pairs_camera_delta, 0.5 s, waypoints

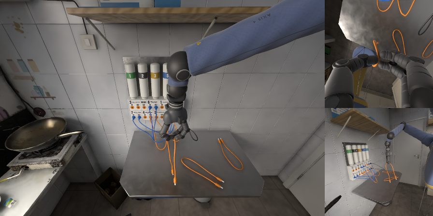R 58 148 593, 1 86 52, 92 -21 33, 0, tips 0 -12 158, 15 11 160, -15 9 161. Base. Head 7 31. Camera 773, 0 -86 -51

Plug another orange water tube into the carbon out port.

position x=-29 y=+27 z=+9 rotation rx=-0.5 ry=-37.8 rz=-22.3 thumb thumb_x=+0 thumb_y=+2 thumb_z=-1 index index_x=+0 index_y=-2 index_z=-1 middle middle_x=+0 middle_y=-3 middle_z=-2 | base forward=+0 left=+0 turn_left=+0.0 | head pan=-0.1 tilt=+0.1
